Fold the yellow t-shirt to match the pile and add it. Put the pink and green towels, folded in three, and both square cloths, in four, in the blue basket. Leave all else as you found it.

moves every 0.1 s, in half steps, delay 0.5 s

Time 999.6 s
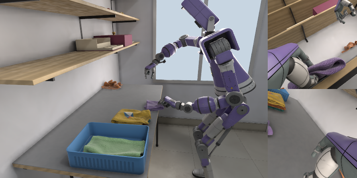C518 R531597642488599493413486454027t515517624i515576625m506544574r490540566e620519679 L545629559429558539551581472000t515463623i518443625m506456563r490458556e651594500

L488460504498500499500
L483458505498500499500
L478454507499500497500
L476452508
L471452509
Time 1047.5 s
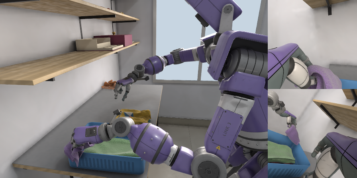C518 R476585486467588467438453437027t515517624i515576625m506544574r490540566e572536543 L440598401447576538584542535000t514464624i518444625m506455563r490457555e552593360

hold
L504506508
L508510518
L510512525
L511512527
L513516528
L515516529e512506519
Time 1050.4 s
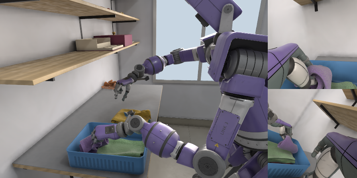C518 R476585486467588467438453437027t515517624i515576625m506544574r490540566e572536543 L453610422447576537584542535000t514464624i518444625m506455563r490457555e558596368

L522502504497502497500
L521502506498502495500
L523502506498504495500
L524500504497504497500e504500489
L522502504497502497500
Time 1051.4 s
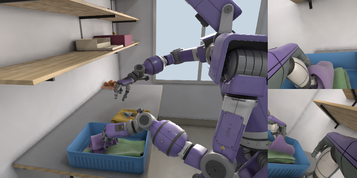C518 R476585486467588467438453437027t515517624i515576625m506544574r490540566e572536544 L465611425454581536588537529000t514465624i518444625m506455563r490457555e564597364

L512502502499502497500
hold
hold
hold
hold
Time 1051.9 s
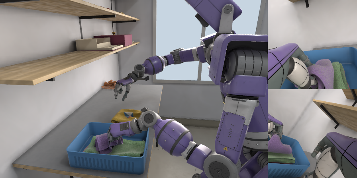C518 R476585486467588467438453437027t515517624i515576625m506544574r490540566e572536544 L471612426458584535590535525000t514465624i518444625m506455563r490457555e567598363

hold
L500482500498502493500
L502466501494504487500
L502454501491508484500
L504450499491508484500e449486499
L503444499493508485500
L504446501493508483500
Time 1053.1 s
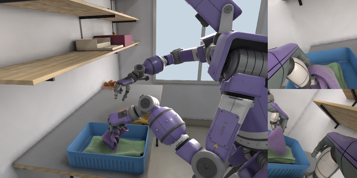C518 R476585486467588467438453437027t515517624i515576625m506544574r490540566e572536543 L474598426475592530597521516001t514465624i518445625m506455563r490457555e553594364

L506482502494510475500
L508486503493510472500
L510486501493510472500
L512488502493510472500e459470507
L510490501493512472500e454464492
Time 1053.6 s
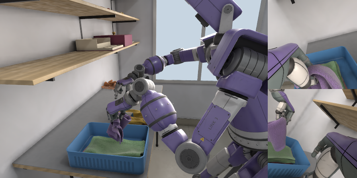C518 R476585486467588467438453437027t515517624i515576625m506544574r490540566e572536543 L476588425493597525600506508001t514466624i518445625m506455563r490457555e541589369

L508492501493512472500e449456477
L508494503495510473500e446448466
L504494501493510472500e448442467
L502496501494510475500t503476491e459450479
L500498500497506484500
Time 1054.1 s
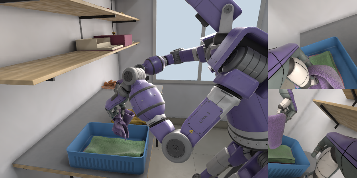C518 R476585487467588467438453437027t515517624i515576625m506544574r490540566e572536543 L480584426519597518598481499001t514466624i518445625m506455563r490457555e530582372

hold
L499500502501500498500
hold
L500500500
hold
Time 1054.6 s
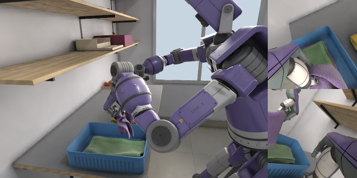C518 R476585486467588467438453437027t515517624i515576625m506544574r490540566e572536543 L482583426541591510591460493001t515467625i518446625m506455563r490457555e519570366

hold
hold
hold
hold
L503504499499502491500e492486493
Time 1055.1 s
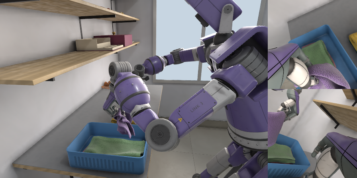C518 R476585486467588467438453437027t515517624i515576625m506544574r490540566e572536544 L482583426541590511591459493001t515467625i518446625m506455563r490457555e519570366

L504508495496502482500e485476488
L505512493495502479500e483474489
L505514493493504478500e486478493
L505514493493504478500e486480497
L502514494495502479500e488482498
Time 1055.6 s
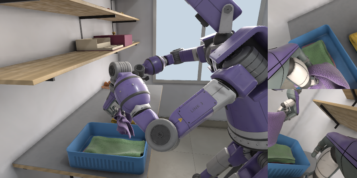C518 R476585486467588467438453437027t515517624i515576625m506544574r490540566e572536543 L482584426544589510590457492001t515467625i518446625m506455563r490457555e519569366

L497516497e492488497
L490518499499500496500e496490494
L485520499e494486492
L480522501e490482492
L476520502e487478493
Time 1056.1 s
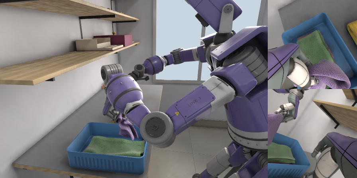C518 R476585486467588467438453437027t515517624i515576625m506544574r490540566e572536544 L484587424560580504580440493001t514467625i518446624m506455563r490457555e515563364

L475516504e488478498
L473514505e487476502
L473512505
L471508504
L468508506
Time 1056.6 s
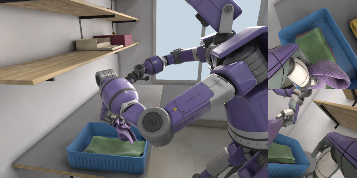C518 R476585486467588467438453437027t515517624i515576625m506544574r490540566e572536544 L479592424562578504578438494001t514467625i518446624m506455563r490457555e513559362

L468508508
L468510506
L468510506499500502500
L468512506501500504500
L470514506501502504500
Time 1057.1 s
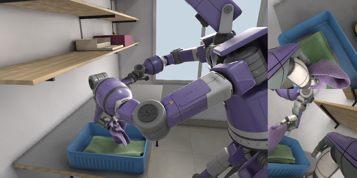C518 R476585486467588467438453437027t515517624i515576625m506544574r490540566e572536544 L472595425562578504579438493001t514467625i518446624m506455563r490457555e510555365

L469516504501500504500
L471514504500500506500
L473514505500500506500
L477512505501500504500
L482510502501500504500
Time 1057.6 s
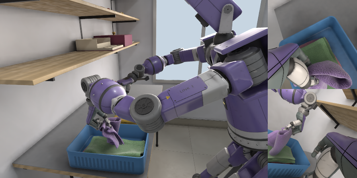C518 R476585486467588467438453437027t515517624i515576625m506544574r490540566e572536544 L463598426560580504580440493001t514467625i518446624m506455563r490457555e508553371

hold
L497502501
hold
hold
hold
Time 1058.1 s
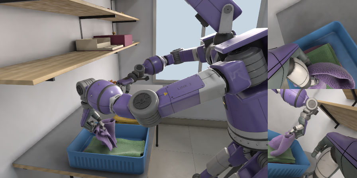C518 R476585486467588467438453437027t515517624i515576625m506544574r490540566e572536544 L456602427557582504582443493001t514467625i518446624m506455563r490457555e507551376

hold
hold
hold
hold
L493504502501500503500
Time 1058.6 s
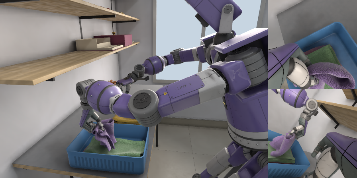C518 R476585486467588467438453437027t515517624i515576625m506544574r490540566e572536544 L456602428556583504583444493001t514467625i518446624m506455563r490457555e507551376

L484510503502500507500
L480514503500500506500
L477518505500500506500
L475518506502500507500
L477518505502500507500
L478518503501500509500
L480518503499500508500
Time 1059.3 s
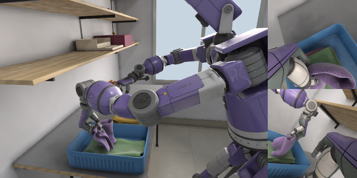C518 R476585486467588467438453437027t515517624i515576625m506544574r490540566e572536544 L453604428553584504584447493001t514467625i518446625m506455563r490457555e507551378

L483518505500500506500
L483518505502500507500
L486520503501500509500
L488520504501500509500
L488518504500500506500
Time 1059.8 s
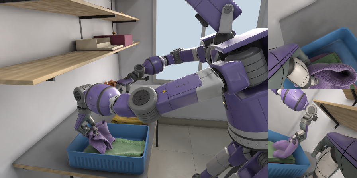C518 R476585486467588467438453437027t515517624i515576625m506544574r490540566e572536544 L447609429548588505588452492001t514466625i518446625m506455563r490457555e507551382

L489516502500500506500
L490514503501500509500
L493512502502498507500
L495506502501500504500
hold
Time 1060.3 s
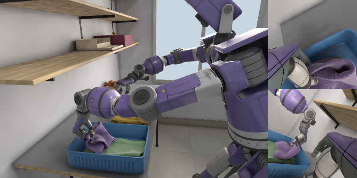C518 R476585486467588467438453437027t515517624i515576625m506544574r490540566e572536544 L443614430542590505590458492001t514466624i518445625m506455563r490457555e508552386

hold
hold
hold
hold
hold
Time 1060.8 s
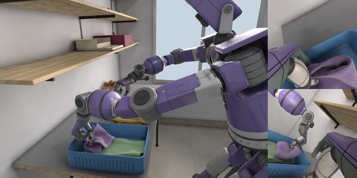C518 R476585486467588467438453437027t515517624i515576625m506544574r490540566e572536544 L441617431538592506592463492001t514466624i518445625m506455563r490457555e508553386

Lt503477491
L501500498t502482494i501515494m500501502r500501503
L501500498499498502500t501493498i499503498m500501506r500501505
Lt501500500i499495500m500500507r500504507
L500502500501500503500t502505500i499491500m500500505r500502507
Lt503502500i499495500r500501506
Lt502507500i498492500m500500502
L500498500499500502500i499495500m500500502
Lt500510500i499490500m500500502
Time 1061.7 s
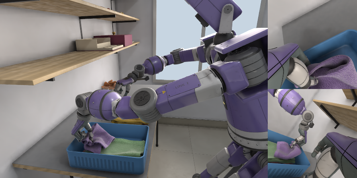C518 R476585486467588467438453437027t515517624i515576625m506544574r490540566e572536544 L441617431537593506593464493002t513466624i516442625m507456568r490459560e509553385

L501500498499500502500t500506500i500495500m500500502
Lt500503500i501498500
L500500500m500500502
L499492502501500503500
L497484501501500504500i500501500
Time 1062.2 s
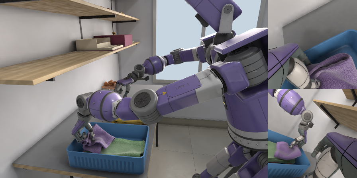C518 R476585486467588467438453437027t515517624i515576625m506544574r490540566e572536544 L441617431535593506593465492017t515475624i515430625m507456572r490460566e509554384

L496478501498500506500
L496474501499500504500
L496472501501500504500
L496470501501500504500
L497472501499500504500e494486487
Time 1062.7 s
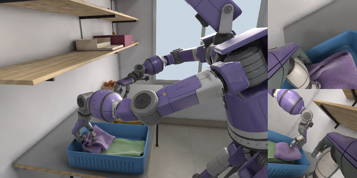C518 R476585486467588467438453437027t515517624i515576625m506544574r490540566e572536544 L441615431533594506594467492021t515478624i515428625m507456574r490460566e509554382

L498470499498500506500t500501500i500499500
L504470499497502508500
L509466499497504508500
L516464497497504509500
L522462497497504509500t500501500i500499500
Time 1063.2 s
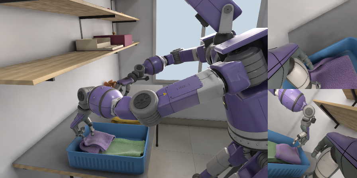C518 R476585486467588467438453437027t515517624i515576625m506544574r490540566e572536544 L440608431529595505595471493021t515478624i515428625m507456574r490460566e508552379

L527464497497504509500
L525466496497504509500t500502500i500498500
L520472497497502509500
L517478500497502508500
L511488500
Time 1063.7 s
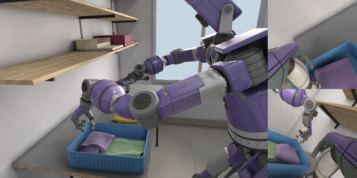C518 R476585486467588467438453437027t515517624i515576625m506544574r490540566e572536544 L442599430521598502597479491022t515479624i515427625m507456574r490460566e508552372

hold
L500500500
hold
L503498499499502502500
L520498486502508507500
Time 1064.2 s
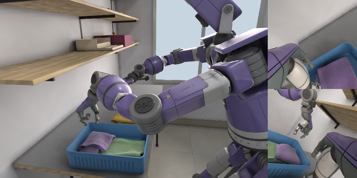C518 R476585486467588467438453437027t515517624i515576625m506544574r490540566e572536544 L447592430514599499598486489025t515481624i515425625m507456574r490460566e508552366

L541500470503512514500
L550500462505514517500
L551500463505516517500
L551500463505516517500e537506420
L551500463505516517500e540500423
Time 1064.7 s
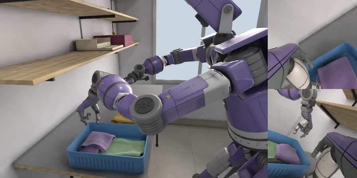C518 R476585487467588467438453437027t515517624i515576625m506544574r490540566e572536544 L449592429512599499598488486025t515481624i515425625m507456574r490460566e509553363

L549500464505516517500e543498426
L549502464505516517500
L550502462505516517500
L550500462507516515500
L549500464507516515500
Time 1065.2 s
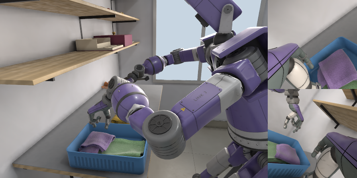C518 R476585487467588467438453437027t515517624i515576625m506544574r490540566e572536543 L462592419495600503596505472025t515481624i515425625m507456574r490460566e519556342

L546500467505514515500
L529500478503510510500
hold
L500502500500500500500
hold
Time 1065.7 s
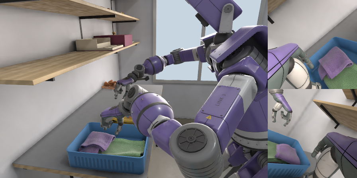C518 R476585486467588467438453437027t515517624i515576625m506544574r490540566e572536543 L475592410481598510589522459025t515481624i515425625m507456574r490460566e533554324

L500500500
hold
R501502496
R508504490499498496500
R516508480500494494500
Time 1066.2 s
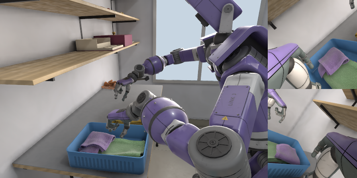C518 R476585486467588467438453437027t515517624i515576625m506544574r490540566e572536543 L478592407477597512586526456025t515481624i515425625m507456574r490460566e537552319

R523512470501490490500e496506499
R531520462501488485500e495516496
R536524458502488482500e496520494
R541524457507488481500e496520492
R545530457510490478500e496524492
R546534461513494477500e495528490
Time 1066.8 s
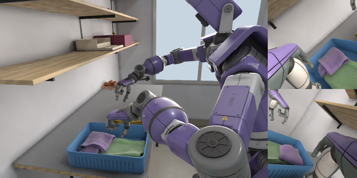C518 R479587482472590466439456435027t515517624i515576625m506544574r490540566e572536543 L478592407477597512586526456025t515481624i515425625m507456574r490460566e537552319

R541534468516498478500e497530490
R536532477518504479500e498530489
R529532485521512482500e500534487
R517524493522520487500e502534488
R506518500522528493500e502534488
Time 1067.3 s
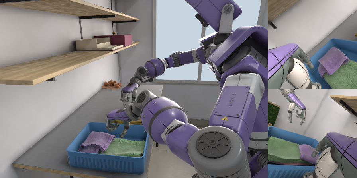C518 R491595472492595470438472427027t515517624i515576625m506544574r490540566e571542541 L478592407477597512586526456025t515481624i515425625m507456574r490460566e537552319

R495512507520536499500e505534487
R487502512518542504500e507532487
R481494517514546509500e507532486
R477486522508548513500e509532486
R475478523505548517500e508528488
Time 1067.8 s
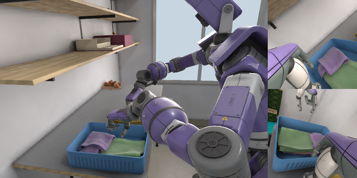C518 R498602469504599489426495433027t515517624i515576625m506544574r490540566e571551538 L478592407477597512586526456025t515481624i515425625m507456574r490460566e537552319

R476474525502546518500e508526488
R477472524498542518500
R482472521495538520500
R487476519496530518500
R490480516498524512500
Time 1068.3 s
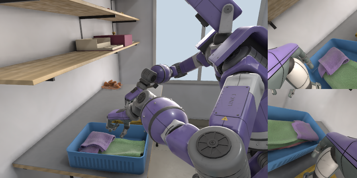C518 R493600474493600499405493468027t515517624i515576625m506544574r490540566e573559535 L478592407477597512586526456025t515481624i515425625m507456574r490460566e537552319

R492486510499514508500
R496494505499506504500
R499500502499502502500
hold
hold
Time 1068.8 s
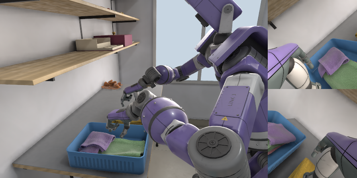C518 R488593480478597501403478500027t515517624i515576625m506544574r490540566e575564533 L478592407477597512586526456025t515481624i515425625m507456574r490460566e537552319

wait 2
B500498500
B500496500
B501494500
B501492500
B501490500
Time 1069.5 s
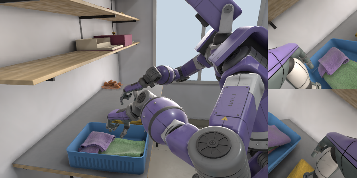C518 R487592480476597501403476503027t515517624i515576625m506544574r490540566e575564532 L478592407477597512586526456025t515481624i515425625m507456574r490460566e537552319

B501488500
B501486500
B501484500
B501483500
B502481499
